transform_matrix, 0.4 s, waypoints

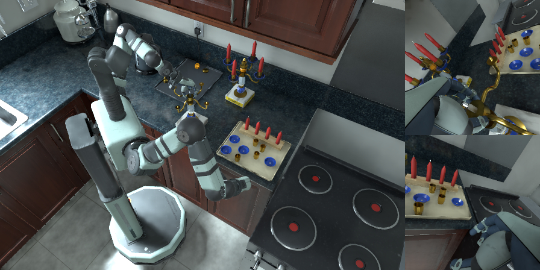R 406 -398 137, 7 41 -91, 99 -17 0, 32, tips 13 9 104, 12 70 105, 5 37 62, -9 34 55. L 419 94 221, -2 -18 -98, -99 12 0, 23, tips 12 -22 104, 20 -56 105, 5 -59 105, -8 -36 47. Base. Camera 15 -857 1212, 27 56 -78, 89 -46 -1
right matrix: 0.159 0.985 0.067 0.406 0.897 -0.172 0.407 -0.398 0.412 -0.004 -0.911 0.137; gripper: 0.032; thumb: 0.013 0.009 0.104; index: 0.012 0.070 0.105; middle: 0.005 0.037 0.062; ring: -0.009 0.034 0.055
left matrix: -0.118 -0.993 -0.023 0.419 -0.976 0.120 -0.180 0.094 0.182 0.001 -0.983 0.221; gripper: 0.023; thumb: 0.012 -0.022 0.104; index: 0.020 -0.056 0.105; middle: 0.005 -0.059 0.105; ring: -0.008 -0.036 0.047
base: 0.000 0.000 0.000

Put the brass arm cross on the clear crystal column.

right matrix: 0.159 0.985 0.067 0.406 0.897 -0.172 0.408 -0.398 0.413 -0.005 -0.911 0.137; index: 0.013 0.070 0.105
left matrix: -0.118 -0.993 -0.021 0.418 -0.976 0.120 -0.181 0.094 0.182 0.000 -0.983 0.201; gripper: 0.009; thumb: 0.015 -0.049 0.092; index: 0.018 -0.043 0.100; middle: 0.005 -0.043 0.097
